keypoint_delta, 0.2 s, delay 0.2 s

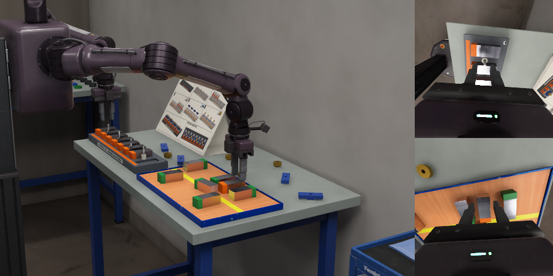R 99 691 1958, 0 100 0, 41 0 -91, 43. L -401 655 2544, 0 100 0, 87 0 49, 29. Base. Camera 744, 0 28 96, 100 0 0

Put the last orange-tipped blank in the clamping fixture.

R500524500 L500500500 B500500500
